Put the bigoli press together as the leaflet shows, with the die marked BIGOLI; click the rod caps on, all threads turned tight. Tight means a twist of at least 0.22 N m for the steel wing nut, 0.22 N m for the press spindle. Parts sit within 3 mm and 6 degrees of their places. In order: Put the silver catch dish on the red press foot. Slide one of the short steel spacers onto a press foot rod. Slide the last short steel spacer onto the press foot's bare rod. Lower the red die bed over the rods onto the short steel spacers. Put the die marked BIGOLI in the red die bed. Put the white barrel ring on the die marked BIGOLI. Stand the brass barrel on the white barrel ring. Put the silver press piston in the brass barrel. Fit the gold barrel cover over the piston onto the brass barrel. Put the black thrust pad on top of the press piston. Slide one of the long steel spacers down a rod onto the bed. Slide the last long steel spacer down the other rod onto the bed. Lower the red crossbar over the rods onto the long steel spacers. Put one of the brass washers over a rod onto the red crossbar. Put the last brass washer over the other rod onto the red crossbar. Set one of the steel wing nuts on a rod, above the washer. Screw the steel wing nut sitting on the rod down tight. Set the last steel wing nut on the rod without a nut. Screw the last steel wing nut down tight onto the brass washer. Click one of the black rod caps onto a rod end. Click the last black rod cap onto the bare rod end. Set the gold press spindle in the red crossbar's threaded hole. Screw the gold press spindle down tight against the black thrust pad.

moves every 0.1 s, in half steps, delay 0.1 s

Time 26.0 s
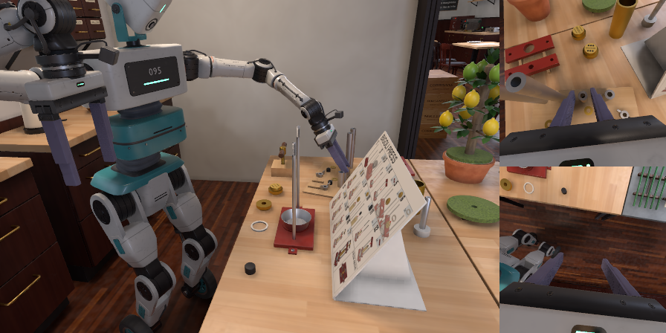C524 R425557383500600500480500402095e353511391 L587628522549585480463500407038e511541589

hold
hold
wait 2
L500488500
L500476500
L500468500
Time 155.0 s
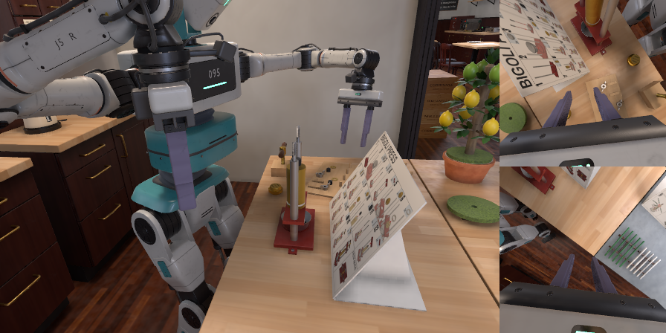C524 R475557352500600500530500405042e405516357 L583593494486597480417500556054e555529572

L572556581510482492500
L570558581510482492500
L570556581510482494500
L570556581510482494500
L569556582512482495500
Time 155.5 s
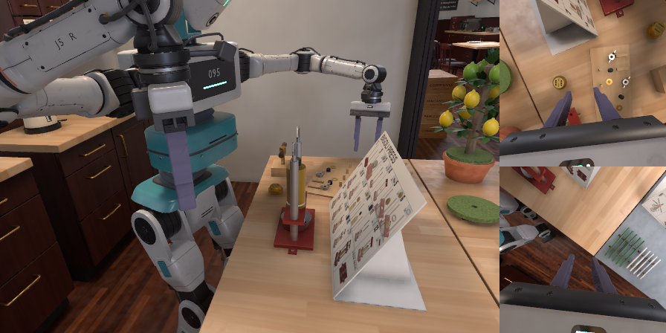C524 R475557352500600500530500405042e405516357 L602609517494599487408500540054e552532577

L570556581512482495500e510508484
L570556581510482494500
L570554579510482494500
L562550572509482496500
L552542561509484496500
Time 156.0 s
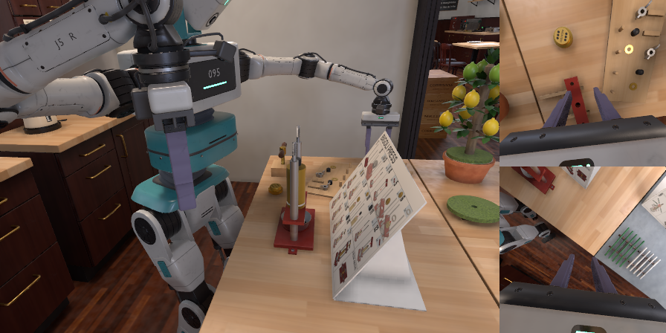C524 R475557352500600500530500405042e405516357 L621624539498600496403499524054e555536572

L540530544507490496500
L526520526505494497500
L511510511
L504502501
hold
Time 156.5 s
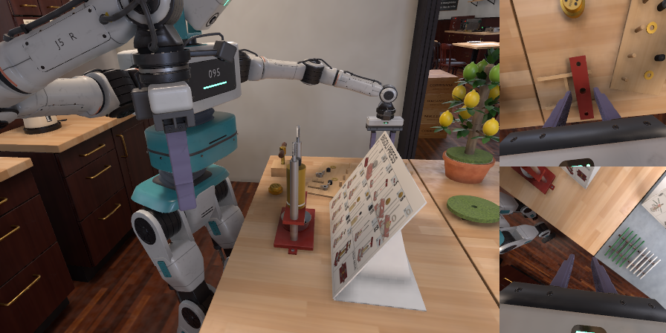C524 R475557352500600500530500405042e405516357 L628630548500600500401500517054e558541564

hold
L501518498
L499536498
L499538498
L501528498
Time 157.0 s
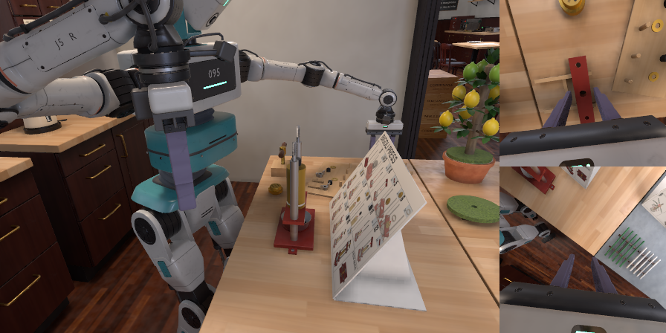C524 R475557352500600500530500405042e405516357 L628635548500600500401500517054e559543563

L501514498
L500504500
hold
L500500500500500500472
hold
L500500500
hold
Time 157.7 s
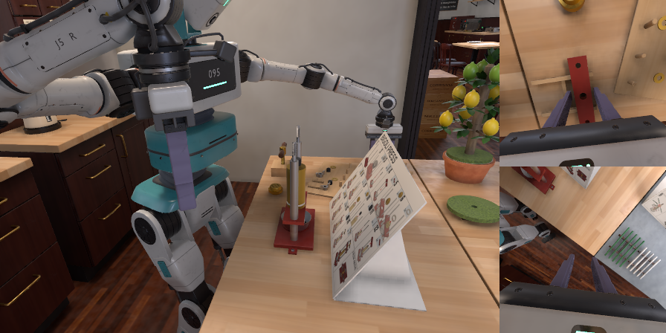C524 R475557352500600500530500405042e405516357 L628638548500600500401500517054e559545561

hold
hold
hold
hold
L499480498
L493460494
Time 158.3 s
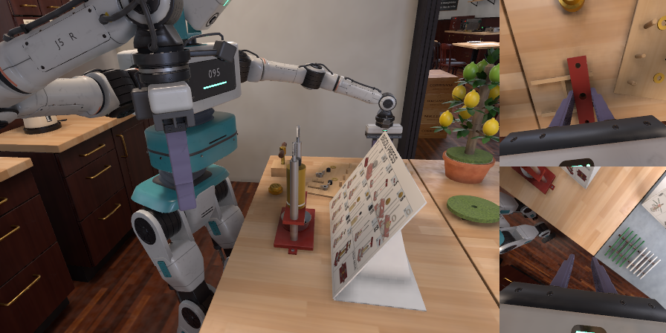C524 R475557352500600500530500405042e405516357 L628638548500600500401500517040e559545561

L478440475e489458543
L458428456
L443424441
L436426436
L433428433
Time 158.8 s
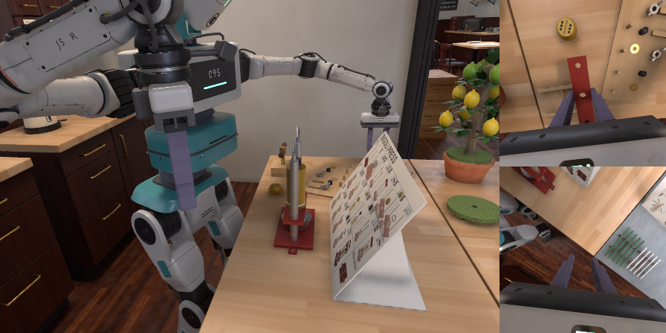C524 R476557352500600500530500405042e405516357 L618622537501600501401501517040e555536572

L433426433
L433426433
L433426433499502502500e498478506
L434426431e503478495
L434426431e507482487
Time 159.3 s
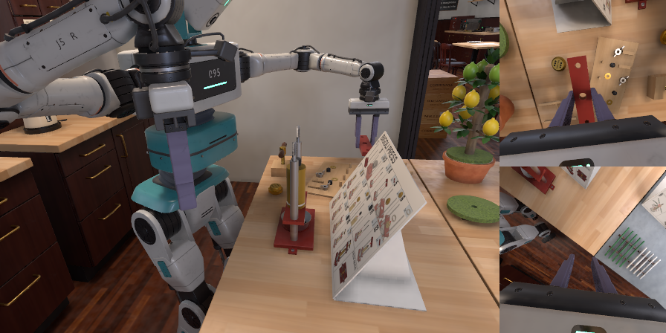C524 R476557352500600500530500405042e405516357 L600604520500600501402500518040e552530577

L434426431e510484484
L434426431e515480475
L434426431498502499500e516474471
L432426430
L434426431
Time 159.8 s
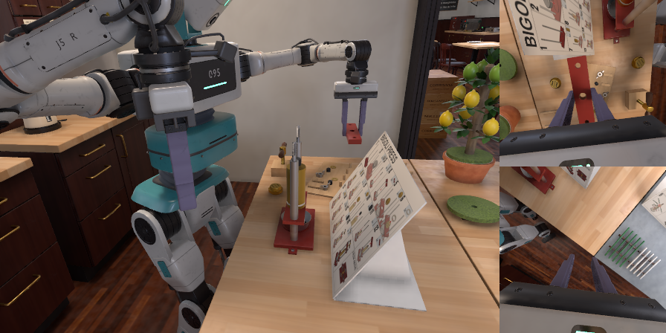C524 R475557352500600500530500405042e405516357 L582585501501600500402501518040e555525572

L434426431
L434428431499502502500
L434430431
L430434430e516460432
L426442427e512456424
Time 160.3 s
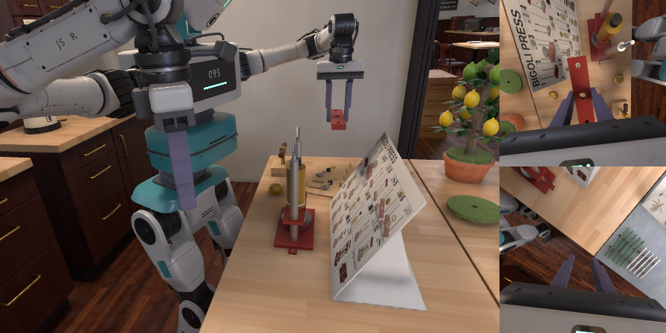C524 R476557352500600500530500405042e405516357 L564567483500600500402500519040e561517558

L423456424e507460417
L422472421500502500500e505468412
L420488419e501478409
L420500421e495480410
L428506429e490484419
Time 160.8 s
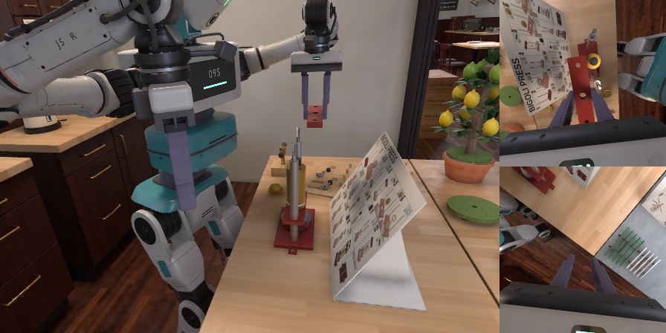C524 R475557352500600500530500405042e405516357 L542559461501600501402500520040e563508534

L439506440e489490431
L457504458e490494450
L472502472498502501500e493496471
L487500486
hold
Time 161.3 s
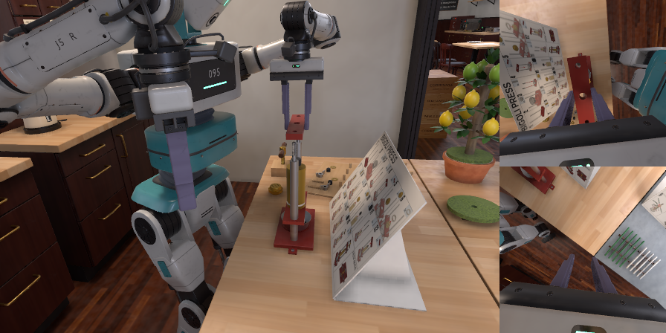C524 R475557352500600500530500405042e405516357 L530562449500600500402500520040e560505517

hold
hold
L500504500
L500510500
L500512500
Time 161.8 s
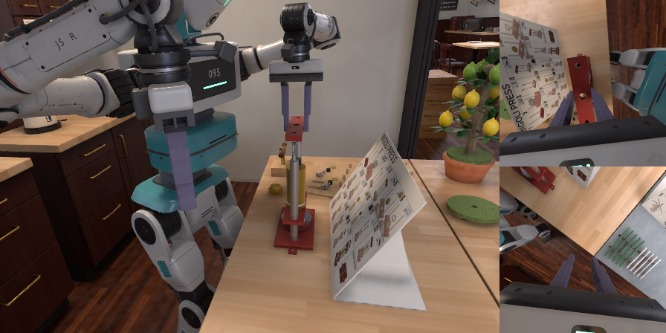C524 R475557352500600500530500405042e405516357 L529563449500600500402500520040e560506517

L500508500
L500512500
L500522500
L499538502
L499548502
